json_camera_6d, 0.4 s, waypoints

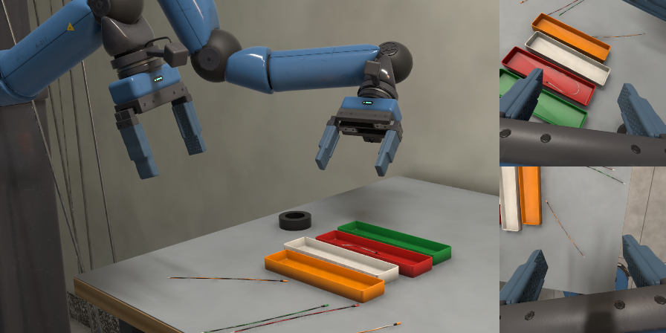R -108 -13 1153, 32 93 16, -57 33 -76, 94. L 165 -6 1357, -37 79 -49, -86 -10 50, 94. Base. Camera 466, -5 -97 -24
{"right": {"position": [-0.108, -0.013, 1.153], "rotation": [0.758, -0.155, -0.633, -0.566, 0.325, -0.757], "gripper": 0.094}, "left": {"position": [0.165, -0.006, 1.357], "rotation": [-0.345, -0.607, -0.716, -0.861, -0.099, 0.500], "gripper": 0.094}, "base": [0.000, 0.000, 0.000]}

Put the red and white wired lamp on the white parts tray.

{"right": {"position": [-0.108, -0.013, 1.153], "rotation": [0.758, -0.155, -0.633, -0.566, 0.326, -0.757], "gripper": 0.094}, "left": {"position": [0.162, 0.000, 1.343], "rotation": [-0.367, -0.664, -0.652, -0.822, -0.097, 0.561], "gripper": 0.094}, "base": [0.000, 0.000, 0.000]}
